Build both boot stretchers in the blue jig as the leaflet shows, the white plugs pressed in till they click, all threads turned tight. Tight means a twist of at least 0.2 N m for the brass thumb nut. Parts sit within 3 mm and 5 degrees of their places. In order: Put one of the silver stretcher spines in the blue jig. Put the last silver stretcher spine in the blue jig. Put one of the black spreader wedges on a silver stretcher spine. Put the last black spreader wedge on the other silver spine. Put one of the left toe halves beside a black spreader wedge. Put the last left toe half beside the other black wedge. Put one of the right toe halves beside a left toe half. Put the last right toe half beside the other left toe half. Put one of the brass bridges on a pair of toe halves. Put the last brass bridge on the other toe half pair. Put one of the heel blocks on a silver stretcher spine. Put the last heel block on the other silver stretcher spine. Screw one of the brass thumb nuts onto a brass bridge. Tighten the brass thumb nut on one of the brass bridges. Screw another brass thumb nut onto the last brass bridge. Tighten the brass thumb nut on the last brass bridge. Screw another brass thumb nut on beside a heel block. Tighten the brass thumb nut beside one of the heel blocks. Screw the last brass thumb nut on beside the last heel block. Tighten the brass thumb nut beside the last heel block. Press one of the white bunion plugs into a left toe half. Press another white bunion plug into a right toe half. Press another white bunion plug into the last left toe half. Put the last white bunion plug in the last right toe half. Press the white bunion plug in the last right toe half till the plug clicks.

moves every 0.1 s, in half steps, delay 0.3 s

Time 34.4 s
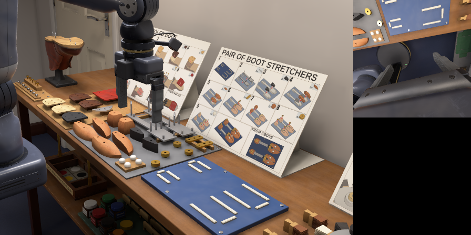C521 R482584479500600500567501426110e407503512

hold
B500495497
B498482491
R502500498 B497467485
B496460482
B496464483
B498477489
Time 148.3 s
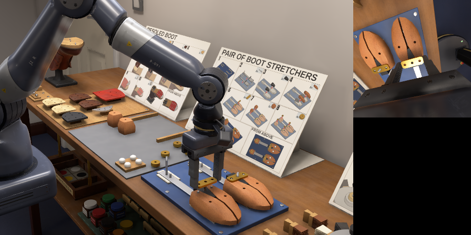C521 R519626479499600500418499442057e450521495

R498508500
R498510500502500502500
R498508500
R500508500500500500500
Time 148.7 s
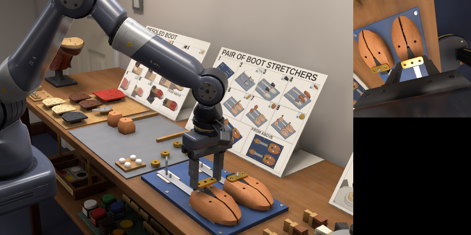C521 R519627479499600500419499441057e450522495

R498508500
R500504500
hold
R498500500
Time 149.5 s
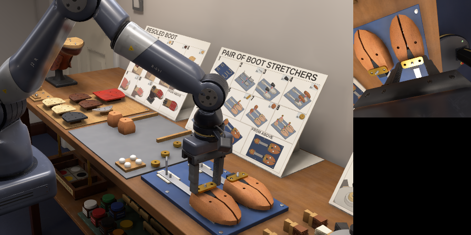C521 R519630479498600501419499442057e452523495

R498498498
R498500498
hold
R500502500
R500502500
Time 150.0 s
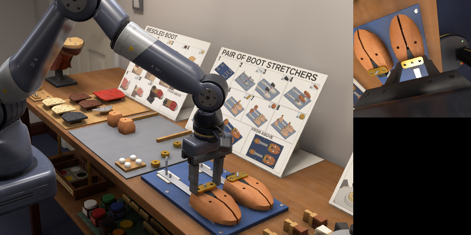C521 R519630479498600501419499442057e452523495

R498502502
R498500502
hold
hold
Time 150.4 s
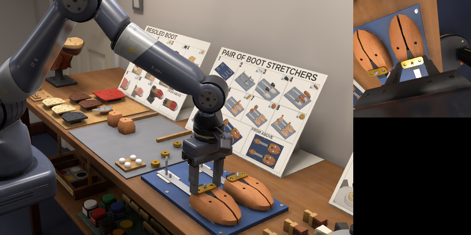C521 R519631479498600501419499442057e452523495

R498498500500500500510
hold
hold
hold
hold
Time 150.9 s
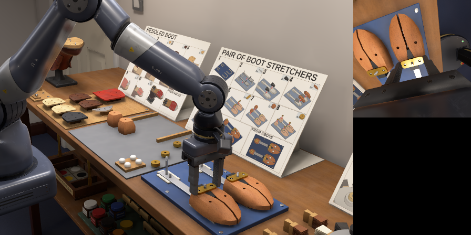C521 R519631479498600501419499442066e452523495

hold
R498484500
R495468507
R483452531
R469450558
R456466578
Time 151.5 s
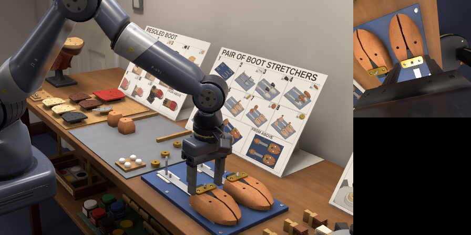C521 R519629479498600501419499442067e450522495

R452486587
R449498594
R449502594
R449502594
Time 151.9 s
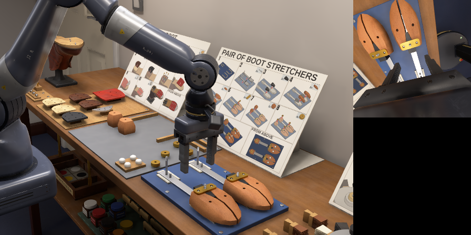C521 R512621493499600500419499442067e441514503

R449502596
R451504593
R450504591
R449502594500500498500
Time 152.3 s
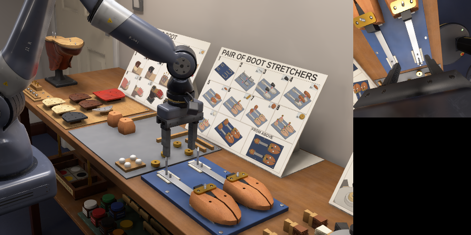C521 R501621513499600500419499442067e434509512

R449502594
R451502593502500500500
R451504593
R451504593
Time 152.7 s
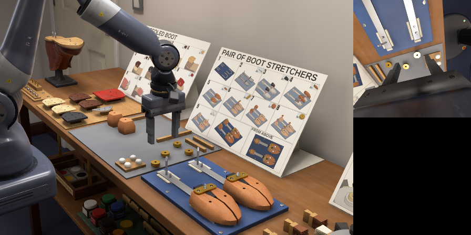C521 R489622536500600499419499442067e428507519

R449502596
R449502596
R449504594
R451504593
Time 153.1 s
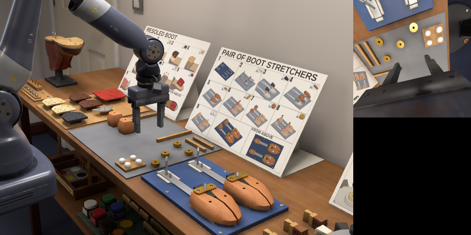C521 R480623554499600500419499442067e424506527

R451504593
R454508589
R457514584
R469520556
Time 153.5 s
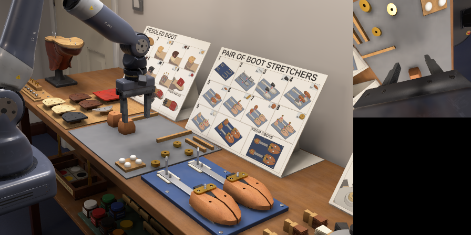C521 R469623575500600499419499442067e421507535

R483522531
R494514511
hold
hold
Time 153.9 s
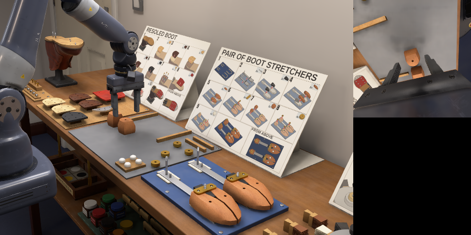C521 R461627590499600499419499442067e421510544

hold
hold
R501498496
hold
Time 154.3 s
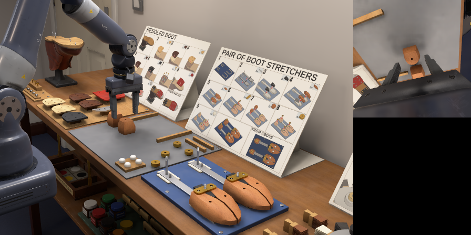C521 R460628591499600500419499442067e421511544

hold
R500500498
hold
hold
R500504498
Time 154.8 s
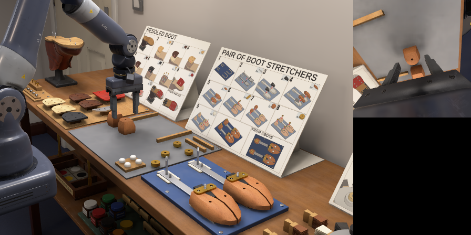C521 R460628591499600500419499442067e421511544

R500512498
R500522498
R500528498
R498532498
R498530498
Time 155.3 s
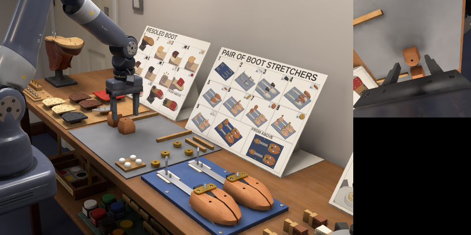C521 R460632591499600500419499442067e422512545

R500522498
R502514500500500498500
R500508498
R500502498500500500500
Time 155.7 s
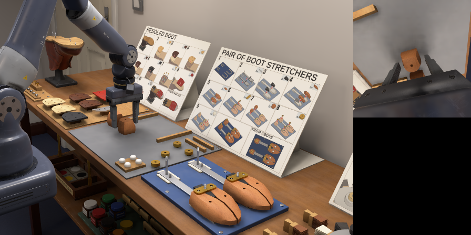C521 R460638591499600500419499442067e424514548

R500498498
R500498500500500500460
R500498500500500500460
R500498498500500500460
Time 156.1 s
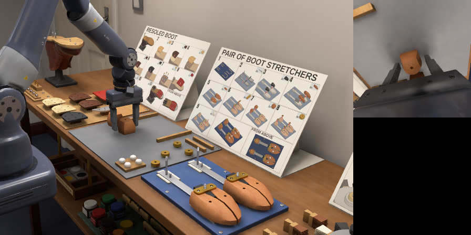C521 R460639590500600499419499442067e425515549

R500498498500500500460
R500498498500500500490
R500498498500500500490
R500500498500500500490
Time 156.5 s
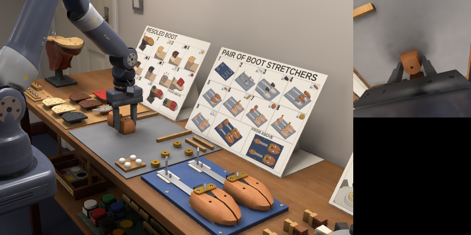C521 R460638591500600499419499442049e425515549

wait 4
R507488491
R517476481
R538470457
R556470434
R566472422
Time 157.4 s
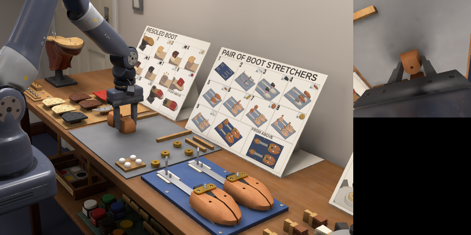C521 R462636589500600499419499442049e425514547

R570476419
R571476417
R569474418
R570474419
